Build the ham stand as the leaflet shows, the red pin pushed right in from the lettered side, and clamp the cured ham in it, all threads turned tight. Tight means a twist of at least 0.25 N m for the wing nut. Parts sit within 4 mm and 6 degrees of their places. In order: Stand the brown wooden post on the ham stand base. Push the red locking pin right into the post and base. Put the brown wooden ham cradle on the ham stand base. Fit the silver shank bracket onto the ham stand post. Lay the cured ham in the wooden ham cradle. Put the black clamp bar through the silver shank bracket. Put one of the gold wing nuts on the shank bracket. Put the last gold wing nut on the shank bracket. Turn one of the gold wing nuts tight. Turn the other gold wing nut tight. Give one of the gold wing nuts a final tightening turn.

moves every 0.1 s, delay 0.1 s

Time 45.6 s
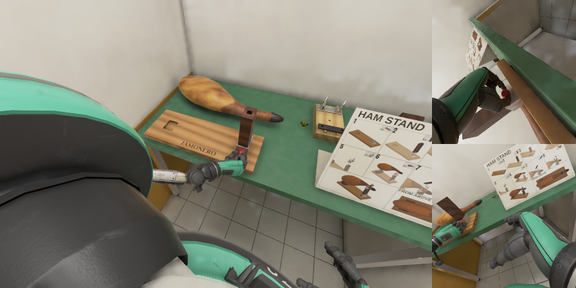C551 R556624256446545571579499561096t515488623i521606624m504606625r487607622l472604602e521573142 L519634346538516591410482540008t516468624i515435625m506455563r490457556l478458551e408577297 E537549

hold
L501500502500499500500
hold
hold
hold
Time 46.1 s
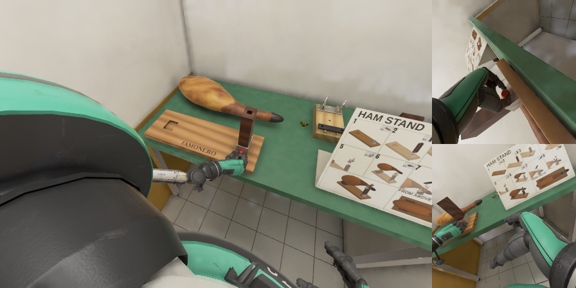C551 R556624256446545571579499561096t515488623i521606624m504606625r487607622l472604602e521573142 L519635346537517591410482540008t516468624i515436625m506455563r490457556l478458551e409577297 E537549

L500500500
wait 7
Lt500486496i503515496
Lt500496499i501504499
Lt500501500i500499500
Lt500501500
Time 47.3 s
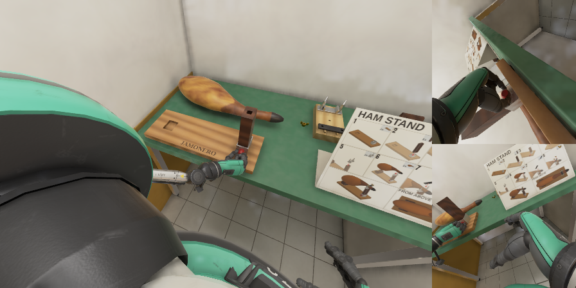C551 R556624256446545571579499561096t515488623i521606624m504606625r487607622l472604602e521573142 L519635346537516591410482540009t515469624i515435625m506455563r490457556l478458551e408577297 E537549

Lt501502500i500498500
Lt500502500i500498500
Lt500507500i500494500m500501502r500501502l500501501
Li500495500m500502506r500502504
Li500498500m500502507r500503505l501502505
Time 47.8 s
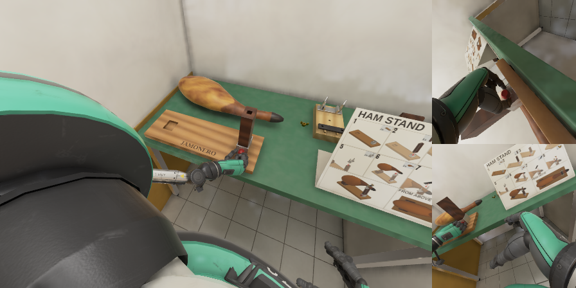C551 R556624256446545571579499561096t515488623i521606624m504606625r487607622l472604602e521573142 L519635346537516591410482540018t515476624i515429625m506456565r490458558l478459552e408577297 E537549

Lm500501507r500501506l501501504
Lm500500505
Lm500500502r500499503l500500502
Lm500500502r500500502
Lm500499502r500500502l500500502
hold
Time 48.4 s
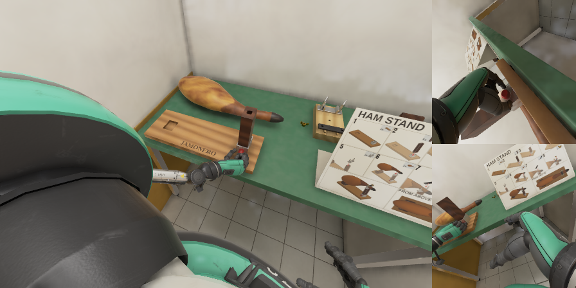C551 R556624256446545571579499561096t515488623i521606624m504606625r487607622l472604602e521573142 L519635346537516591410482540020t515477624i515429625m507457574r490459565l478460558e408577297 E537549

R501500501 L499499498r500501501l500500502
R504500505 L497498493r500501501
R507500509 L494496486
R512500515 L490494477
R516500519 L488492469499500500500
R519499524 L491491463497500499500
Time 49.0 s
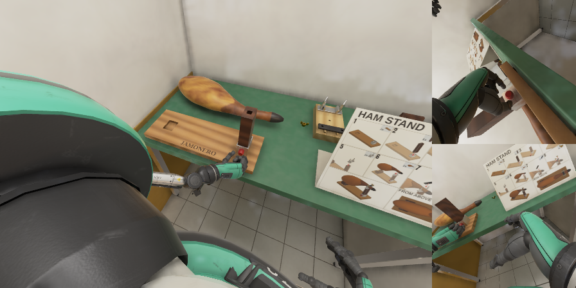C551 R560624261446545571579499561096t515488623i521606624m504606625r487607622l472604602e526578144 L516633339537517591410482540020t515477624i515429625m507456574r490460566l478461559e404574296 E537549

R521499527 L498490462494500498500
R523500529 L511491467489500497500
R524500530 L523491474484500496500
R524500530 L530491480482500496500
R523499530500500500500 L531492482481500496500
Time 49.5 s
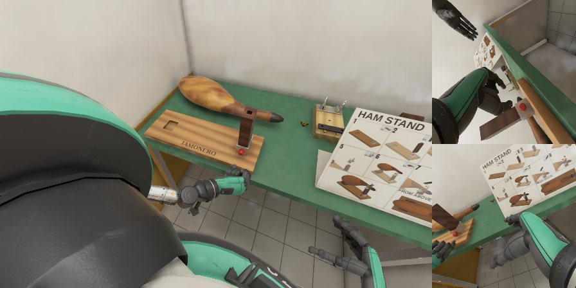C551 R571624275446545571579499561096t515488623i521606624m504606625r487607622l472604602e537591156 L520629322538531587409494542020t515477624i515429625m507456574r490460566l478461559e404575293 E537549

R521499528 L532492482481500496500
R519500525 L531492483481500496500
R517500521 L528493485482500496500
R514500517 L523495487485500496500
R511500513 L517496491489500497500
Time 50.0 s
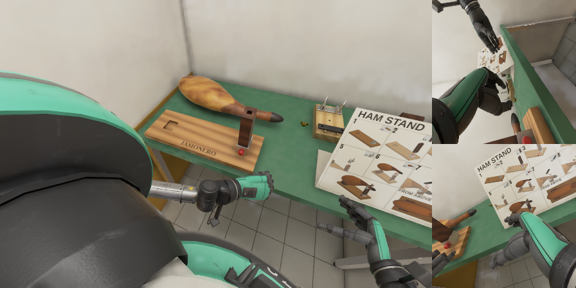C551 R581624288446545571579499561096t515488623i521606624m504606625r487607622l472604602e545598168 L536626313541555573409514540020t515477624i515429625m507456574r490460566l478461559e413582296 E537549

R507499509 L511497494493500498500
R504499505
L501500499
R500500500
hold
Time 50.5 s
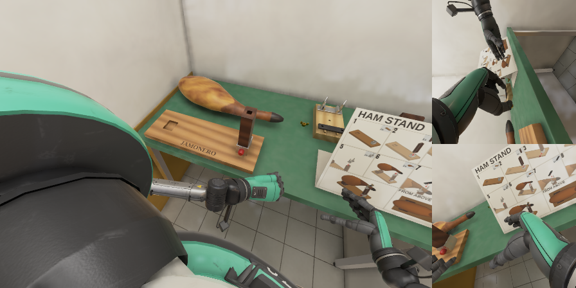C551 R584624292446545571579499561096t515488623i521606624m504606625r487607622l472604602e547599170 L540625311542560568410519539020t515477624i515429625m507456574r490460566l478461559e415584297 E537549

R500499500 L500499500499500500500
R500495500e501495499 L500494500e500495500
R500487500e505487497 L500487500500500500500e499490496
R500479500e508479495 L500479500e499484492
R500474499e509475495 L500474500e499481492
R500473499e508474495 L500473500e499479493
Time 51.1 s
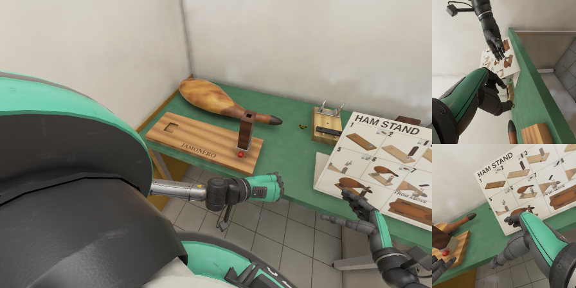C550 R585623293446545571579498561096t515488623i521606624m504606625r487607622l472604602e550597170 L541624312542560568410520539020t515477624i515429625m507456574r490460566l478461559e416583296 E537549

R500475500e507475496 L500475500e499479494
R500478501e506476497 L500478500e500480494
R500480500e505477498 L500480500e500480494
R500480500e504476498 L500480500e500480495
R500480500e505476498 L500479500e500480495
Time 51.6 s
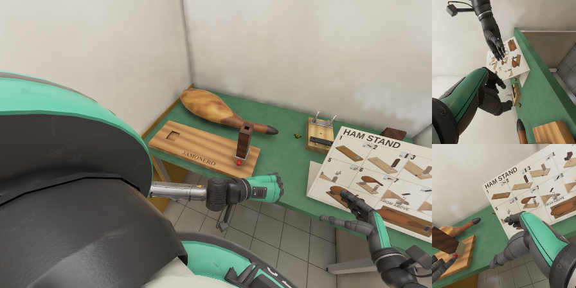C549 R586622294446545571579499561096t515488623i521606624m504606625r487607622l472604602e554597170 L542624314542560568410520539020t515477624i515429625m507456574r490460566l478461559e417585295 E537549

R500479500e506476497 L500479500e500480495
R500480500e506476497 L500480500e500481494
R500483500e507476497 L500483500e500482492
R500488500e507479498 L500489500e501486491
Re506488498 Le501494493
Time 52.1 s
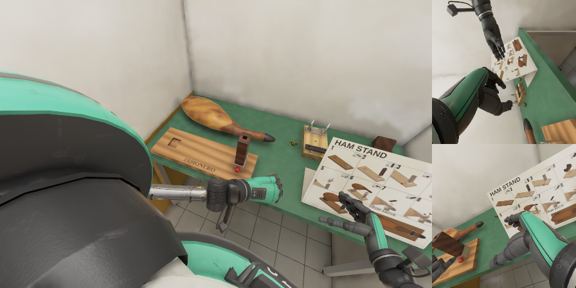C549 R587624295446545571579499561096t515488623i521606624m504606625r487607622l472604602e558597170 L543626314542560568410520539020t515477624i515429625m507456574r490460566l478461559e417587293 E537549

hold
L500500499
hold
L500498500
B500500501
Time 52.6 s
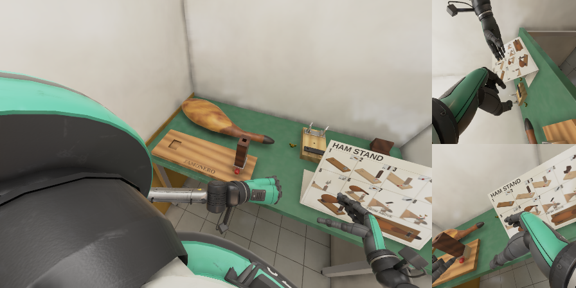C549 R587625295446545571579499561096t515488623i521606624m504606625r487607622l472604602e559597169 L543627314542560568410520538020t515477624i515429625m507456574r490460566l478461559e418588292 E537549

B501498505
B501494513
B502489523
B503486532
B505482540
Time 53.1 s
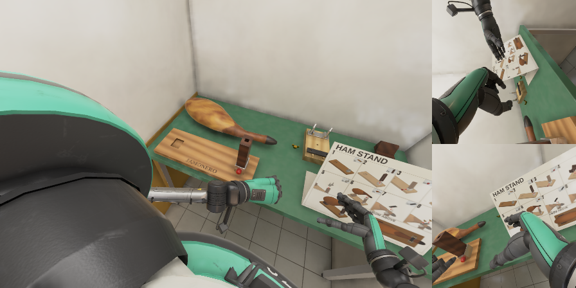C549 R587625295446545571579499561096t515488623i521606624m504606625r487607622l472604602e561597169 L543627314542560568410520538020t515477624i515429625m507456574r490460566l478461559e418588290 E537549

B506479548
B507475555
B508472562
B509470568
B509468574
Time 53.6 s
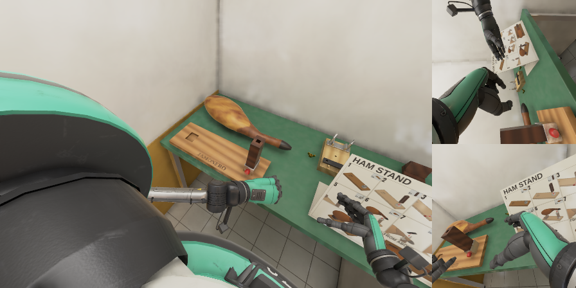C549 R587625295446545571579499561096t515488623i521606624m504606625r487607622l472604602e563597170 L543627314542560568410520539020t515477624i515429625m507456574r490460566l478461559e418588289 E537549

B510466578
B511463582
B512463584
B511462586
B511462587
